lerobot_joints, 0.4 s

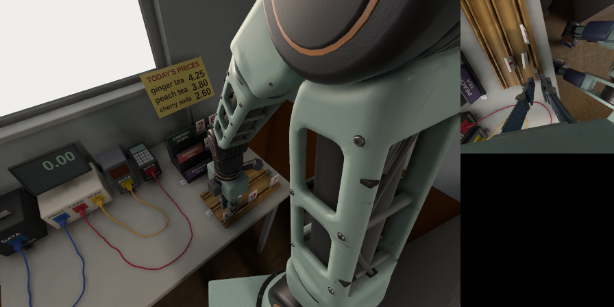R joints -31 10 -11 141 4 28 75, 306 106 82, 1 0 -100, -84 -54 -1, 16. Torso joints 342. Base. Head -5 48. Camera -2 128 665, 67 -6 -74, -9 -100 0
{"j1.pos": -31.5, "j2.pos": 10.3, "j3.pos": -10.8, "j4.pos": 141.4, "j5.pos": 3.9, "j6.pos": 28.2, "j7.pos": 74.9, "grip.pos": 12, "t1.pos": 342.3, "forward.pos": 0.0, "left.pos": 0.0, "turn_left.pos": 0.0, "pan.pos": -5.2, "tilt.pos": 48.1}

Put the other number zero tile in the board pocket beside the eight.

{"j1.pos": -30.2, "j2.pos": 14.9, "j3.pos": -9.7, "j4.pos": 142.2, "j5.pos": 6.2, "j6.pos": 22.8, "j7.pos": 72.8, "grip.pos": 12, "t1.pos": 342.4, "forward.pos": -0.2, "left.pos": 0.2, "turn_left.pos": 0.0, "pan.pos": -5.2, "tilt.pos": 48.0}
